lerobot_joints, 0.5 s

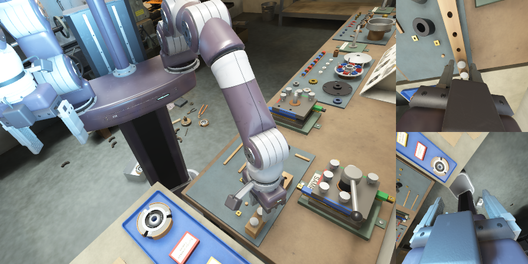R joints 4 -13 22 115 0 56 16, 330 -209 330, 0 0 -100, -34 -94 0, 94. L joints -5 57 19 58 0 47 94, 572 144 76, -1 0 -100, 100 -2 -1, 38. Torso joints 796. Base. Camera 790 -48 613, -71 23 -67, 45 88 -16
{"right_j1.pos": 4.2, "right_j2.pos": -12.7, "right_j3.pos": 21.7, "right_j4.pos": 114.8, "right_j5.pos": 0.1, "right_j6.pos": 56.1, "right_j7.pos": 15.6, "right_grip.pos": 100, "left_j1.pos": -5.1, "left_j2.pos": 56.7, "left_j3.pos": 18.8, "left_j4.pos": 58.2, "left_j5.pos": -0.1, "left_j6.pos": 46.8, "left_j7.pos": 94.0, "left_grip.pos": 40, "t1.pos": 795.8, "forward.pos": 0.0, "left.pos": 0.0, "turn_left.pos": 0.0}

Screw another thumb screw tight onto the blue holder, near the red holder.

{"right_j1.pos": 4.2, "right_j2.pos": -12.7, "right_j3.pos": 21.7, "right_j4.pos": 114.8, "right_j5.pos": 0.1, "right_j6.pos": 56.1, "right_j7.pos": 15.6, "right_grip.pos": 100, "left_j1.pos": -5.0, "left_j2.pos": 58.9, "left_j3.pos": 19.3, "left_j4.pos": 57.2, "left_j5.pos": -0.1, "left_j6.pos": 45.2, "left_j7.pos": 93.9, "left_grip.pos": 40, "t1.pos": 795.8, "forward.pos": 0.1, "left.pos": 0.0, "turn_left.pos": 0.0}
